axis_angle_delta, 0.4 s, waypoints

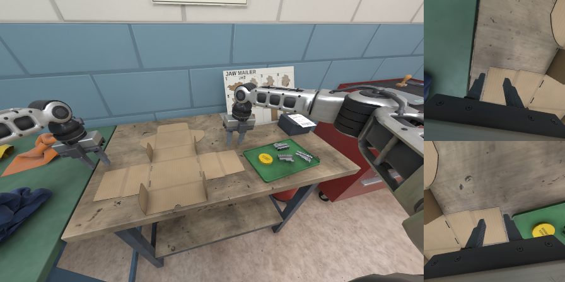R 547 -218 62, 0 9 -100, 1 -100 -9, 40. L 545 292 61, 0 -9 -100, 0 -100 9, 40. Base. Head -13 39. Camera 123 -20 444, 75 -18 -63, -23 -97 0

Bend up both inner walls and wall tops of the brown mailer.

right position: 0.3 0.2 -4.2
left position: 0.1 -0.1 -4.2
base: 0.0 0.0 0.0
head: 0.1 0.0
